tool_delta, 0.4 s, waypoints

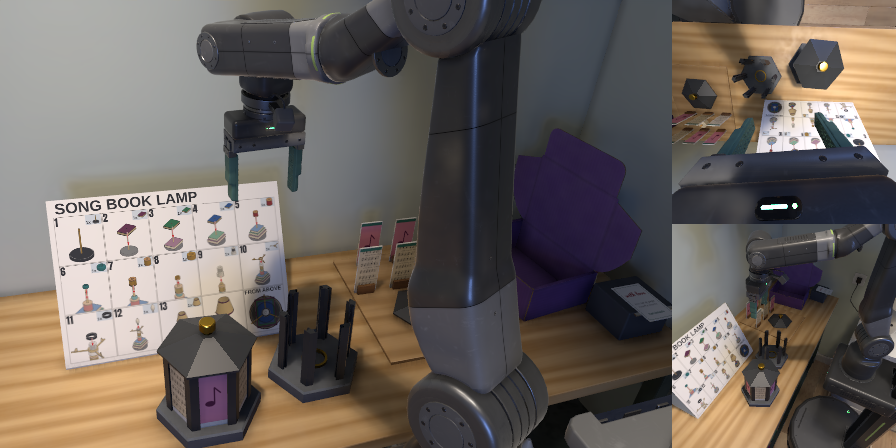R -75 450 844, 0 100 0, -89 0 -45, 86. Base. Camera 1633, 4 52 86, 100 -8 0

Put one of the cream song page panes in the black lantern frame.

R446354557500499451437
